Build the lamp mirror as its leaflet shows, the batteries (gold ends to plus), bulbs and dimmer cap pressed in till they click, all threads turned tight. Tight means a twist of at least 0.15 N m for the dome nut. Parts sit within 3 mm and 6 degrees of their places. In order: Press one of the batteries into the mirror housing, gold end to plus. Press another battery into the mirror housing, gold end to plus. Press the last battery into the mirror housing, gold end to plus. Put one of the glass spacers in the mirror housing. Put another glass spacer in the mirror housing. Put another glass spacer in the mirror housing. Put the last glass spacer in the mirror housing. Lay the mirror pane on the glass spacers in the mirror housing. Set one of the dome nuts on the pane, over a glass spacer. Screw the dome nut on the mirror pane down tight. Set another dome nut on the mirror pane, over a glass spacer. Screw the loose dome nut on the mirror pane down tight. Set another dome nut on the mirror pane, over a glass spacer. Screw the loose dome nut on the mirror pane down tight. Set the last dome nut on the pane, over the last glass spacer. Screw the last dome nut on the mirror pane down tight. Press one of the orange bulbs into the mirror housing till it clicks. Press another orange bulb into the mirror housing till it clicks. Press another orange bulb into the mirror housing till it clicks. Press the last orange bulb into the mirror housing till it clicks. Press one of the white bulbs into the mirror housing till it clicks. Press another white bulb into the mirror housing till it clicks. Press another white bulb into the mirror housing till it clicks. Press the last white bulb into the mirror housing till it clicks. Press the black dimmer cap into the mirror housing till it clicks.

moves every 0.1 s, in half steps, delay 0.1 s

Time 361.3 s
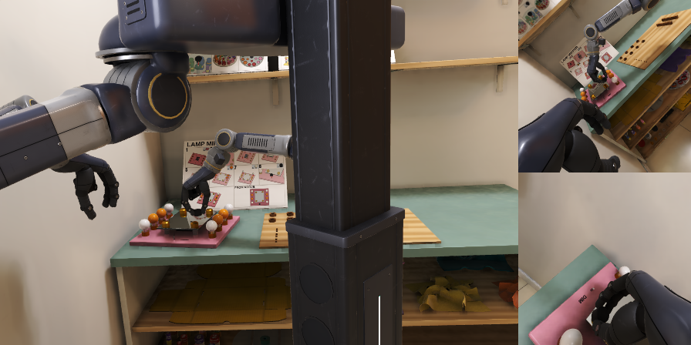C511 R439585554500600499400500495015t515531624i524561625m506560625r490543556l478542550e540543533 L410550452504599513470514405041t515481624i524425625m506426625r490460566l479461560e409514346

R412526483500504502500e422492506
R440540488
R474548497
R496532500
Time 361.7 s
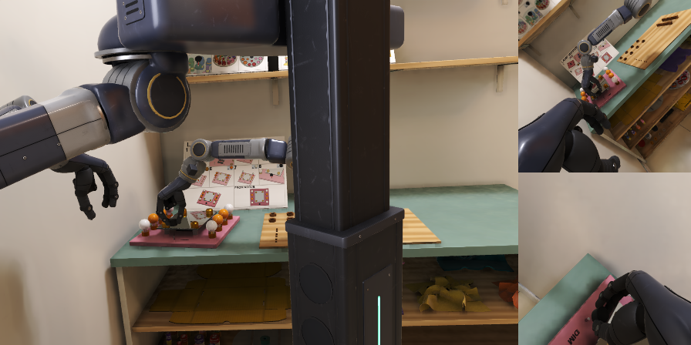C511 R422594550500600499400500497015t515531624i524561625m506560625r490543556l478542550e523542534 L409550452504599513470514405041t515481624i524425625m506426625r490460566l479461560e409513346

Rt500517494i498492497m500490495
R504500502502500500500t500515496i498494498
Rt500514496m500491496
R502500500i499494498
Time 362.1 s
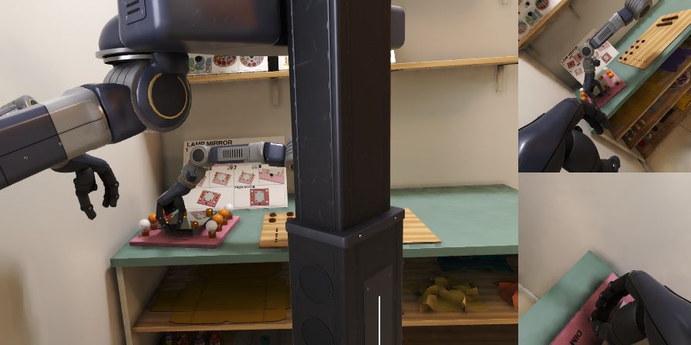C511 R422595551500600500400500497015t515530624i524561625m506560625r490543556l478542550e523543534 L410550452504599513470514405041t515481624i524425625m506426625r490460566l479461560e409514346

R504512500498500502500
R506522499498500504500
R504522500
R504516500
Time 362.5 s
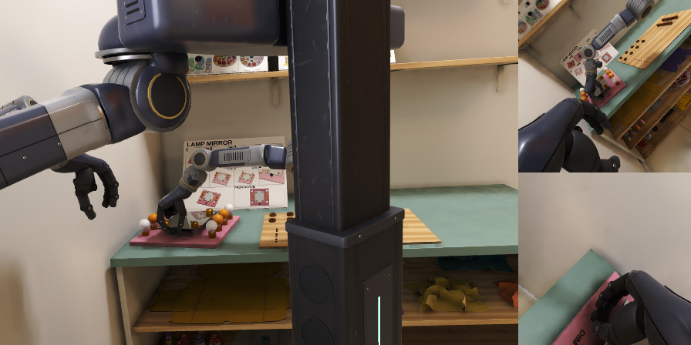C511 R423598550499600499400499497015t515530625i524561625m506560625r490543556l478542550e523544533 L410550452504599513470514405041t515481624i524425625m506426625r490460566l479461560e409514346

R502514498
R502514498
R502516500t500516495
R502514500t500515495i499495498
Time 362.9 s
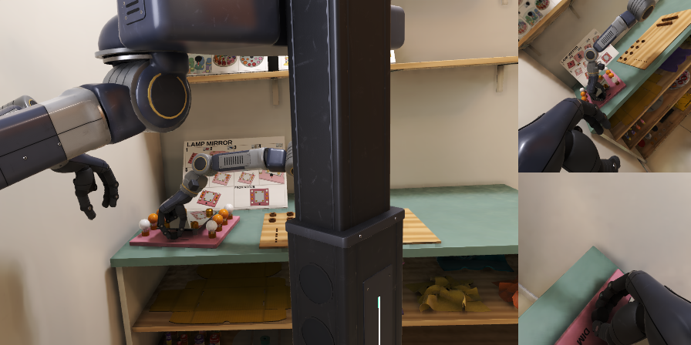C511 R422602550499600499400499497015t515530625i524561625m506560625r490543556l478542550e523545531 L410550452504599513470514405041t515481624i524425625m506426625r490460566l479461560e409514346

R502514500t500515496
R504516500t500517495i499494498m499490496
Rt500519494i498493498m499490495
R504514500t501521493i498492498m499489495
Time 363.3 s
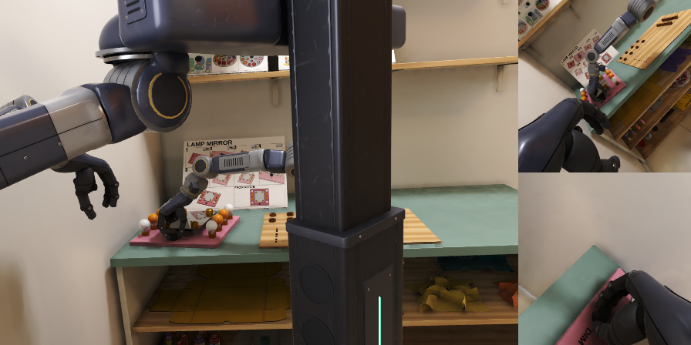C511 R422603550498600500400498497015t515530624i524560625m506560624r490543556l478542550e523546531 L410550452504599513470514405041t515481624i524425625m506426625r490460566l479461560e409514346

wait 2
R502508500t501511497i499496499m500494498
R502504500t500499500i500500499m501500500
R502502500t500498500i500502500m500502500
R502498500t500498500i500503500m500503500
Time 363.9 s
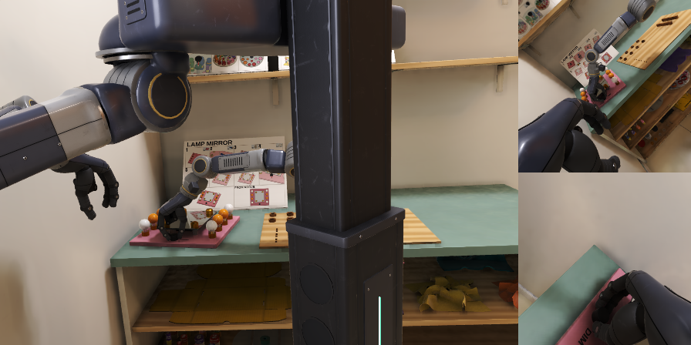C511 R422603550499600499400499497018t515528624i524561624m506560625r490543556l478542550e522546531 L410550453504599513470514405041t515481624i524425625m506426625r490460566l479461560e409514346

R502494500t500497500i500504500m500504500
R504486498t500501500i500501500m500501500
R516464496t500493500i500508500m500509500r500498502l500499502e517490512
R529444493t500485500i500516501m500517501r500499504l500499503
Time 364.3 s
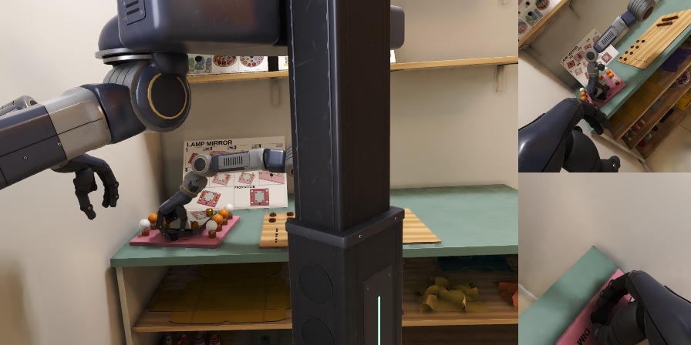C511 R423601550499600499400499497022t515527624i524564625m506564625r490543556l478542550e523546531 L410550452504599513470514405041t515481624i524425625m506426625r490460566l479461560e409514346

R551436489t500476500i500524501m500526500r500498507l501498506
R567434485t500478500i500524500m500524500r500499506l501499504
R575438484r500499503
R579440484r500500502l500500502e564496493
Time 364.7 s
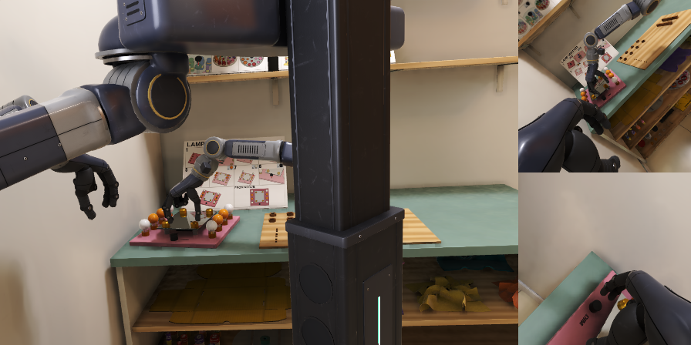C511 R434587548498600500400498497072t514503625i524590626m506591625r490541563l479540556e534545532 L410550452504599513470514405041t515481624i524425625m506426625r490460566l479461560e409514346

R579442484r500500502e564494493
R579440482e559494490
R579442482r500500502l500500502e557494488
R577442484e553490486
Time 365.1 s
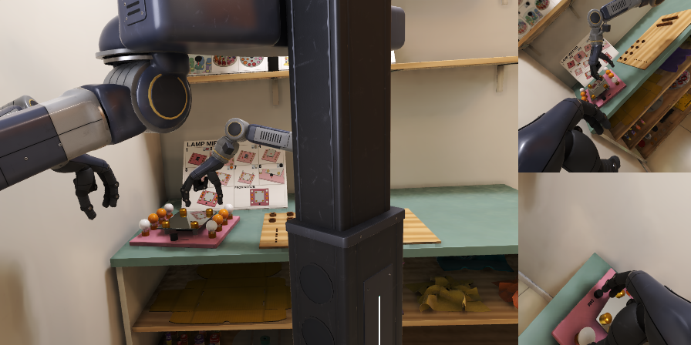C511 R451574544498600500400498497080t514499624i524594625m506594625r490541565l478540558e548545530 L410550452504599513470514405041t515481624i524425625m506426625r490460566l479461560e409514346

R565452485
R549464489l501499501
R525480493
hold
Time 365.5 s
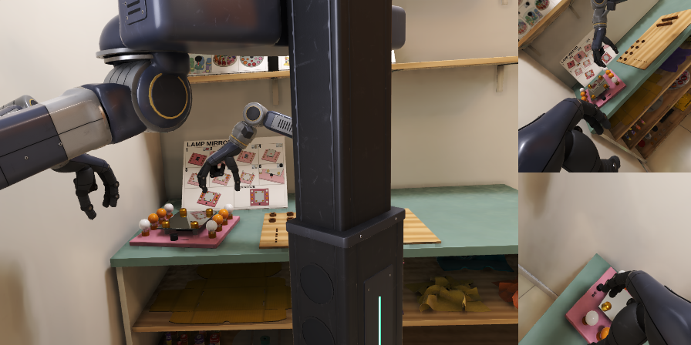C511 R464565542498600500400498497080t514499624i524594625m506594625r490541566l479539559e559544526 L410550452504599513470514405041t515481624i524425625m506426625r490460566l479461560e409514346

hold
R502500498
hold
hold
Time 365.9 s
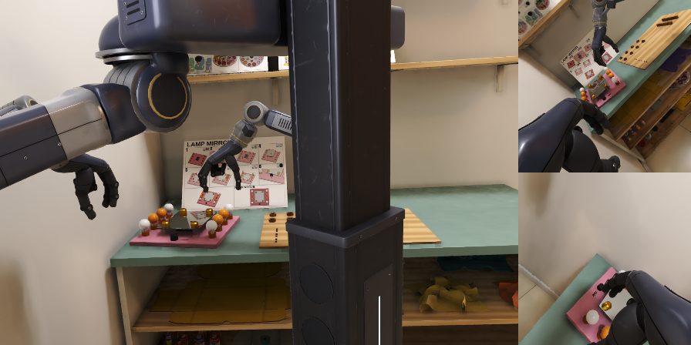C511 R464565542499600499400499497080t514499624i524594625m506594625r490541566l479539560e559543527 L410550453504599513470514405041t515481624i524425625m506426625r490460566l479461560e409514346

hold
hold
hold
hold
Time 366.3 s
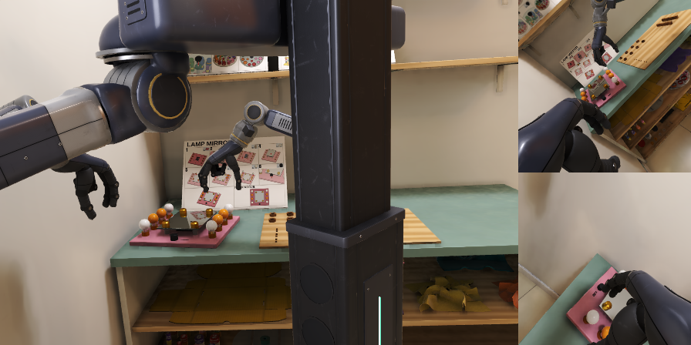C511 R464565542499600499400499497080t514499624i524594625m506594625r490541566l479539560e559543527 L410550453504599513470514405041t515481624i524425625m506426625r490460566l479461560e409514346

R502498500
hold
hold
hold
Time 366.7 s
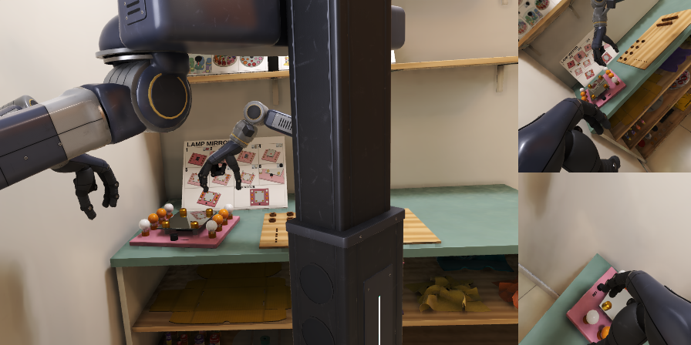C511 R464564542499600499400499497080t514499624i524594625m506594625r490541566l479539560e559543527 L410550452504599513470514405041t515481624i524425625m506426625r490460566l479461560e409514346

done
